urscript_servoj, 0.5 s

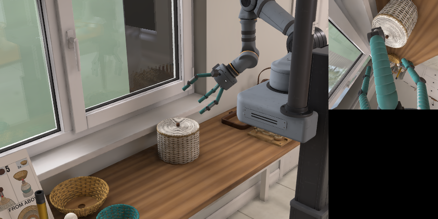R joints 75 -65 57 127 -36 -62 102, 532 -41 260, 54 54 -64, -46 -45 -77, 128. Torso joints 930. Base. Camera -596 1161 929, 68 -62 -39, -69 -73 -4
servoj([1.3166, -1.1375, 0.9950, 2.2252, -0.6243, -1.0755, 1.7846])
rq_move(0)
set_torso([0.930])
set_base([0.000, 0.000, 0.0000])

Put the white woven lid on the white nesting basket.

halt
